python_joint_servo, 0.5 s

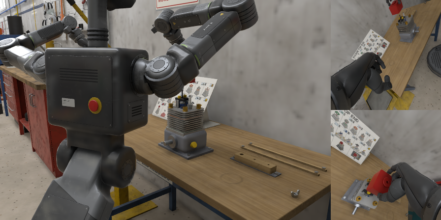R joints 137 33 -103 118 -89 96 -73, 417 -126 1110, 0 -1 -100, 89 -46 1, 43, tips 15 8 124, 15 87 125, 7 45 62, -10 43 56, -22 42 51. L joints 138 76 -109 96 125 -83 -36, 412 363 1113, 0 0 -100, -50 87 1, 12, tips 17 -28 106, 17 -67 108, 6 -43 74, -10 -40 66, -21 -39 59. Torso joints 253. Base. Camera -688 -572 1233, 87 42 -24, 43 -90 -1
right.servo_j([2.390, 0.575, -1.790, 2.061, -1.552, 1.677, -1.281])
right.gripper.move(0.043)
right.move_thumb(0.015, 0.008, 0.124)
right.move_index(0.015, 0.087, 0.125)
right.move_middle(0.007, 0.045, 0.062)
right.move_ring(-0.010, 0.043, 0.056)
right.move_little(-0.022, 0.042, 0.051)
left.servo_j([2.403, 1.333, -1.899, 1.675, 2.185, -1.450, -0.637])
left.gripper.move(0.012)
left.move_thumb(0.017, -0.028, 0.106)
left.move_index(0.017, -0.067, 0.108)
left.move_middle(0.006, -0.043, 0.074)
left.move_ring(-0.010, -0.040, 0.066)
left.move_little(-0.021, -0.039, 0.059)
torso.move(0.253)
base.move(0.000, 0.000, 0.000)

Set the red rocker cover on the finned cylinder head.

right.servo_j([2.363, 0.552, -1.797, 2.091, -1.561, 1.664, -1.219])
right.gripper.move(0.028)
right.move_thumb(0.016, 0.026, 0.123)
right.move_index(0.016, 0.071, 0.125)
right.move_middle(0.007, 0.044, 0.063)
right.move_ring(-0.011, 0.043, 0.056)
left.servo_j([2.403, 1.334, -1.899, 1.676, 2.185, -1.449, -0.637])
left.move_index(0.017, -0.066, 0.108)
left.move_middle(0.006, -0.043, 0.073)
left.move_ring(-0.010, -0.041, 0.065)
left.move_little(-0.021, -0.040, 0.059)
base.move(0.000, 0.000, 0.001)
